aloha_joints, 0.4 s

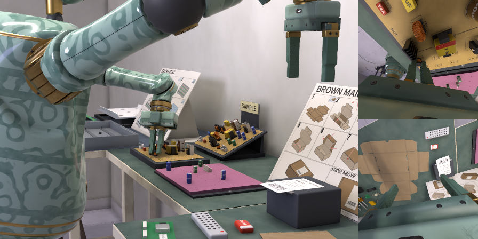R joints 139 58 -109 78 -126 138 147, 508 -425 322, 0 0 -100, 0 100 0, 110. L joints 84 73 -86 106 134 -96 -63, 411 328 43, -21 -32 -92, 84 -54 0, 12. Torso joints 264. Base. Camera 27 -1262 374, 28 95 -14, 96 -28 0
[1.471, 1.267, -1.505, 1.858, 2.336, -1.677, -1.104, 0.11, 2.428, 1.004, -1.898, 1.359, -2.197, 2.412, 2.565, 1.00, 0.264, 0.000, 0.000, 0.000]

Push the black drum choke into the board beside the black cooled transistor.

[1.482, 1.270, -1.501, 1.861, 2.349, -1.693, -1.088, 0.00, 2.425, 1.003, -1.898, 1.357, -2.196, 2.410, 2.566, 1.00, 0.265, 0.000, 0.000, 0.001]
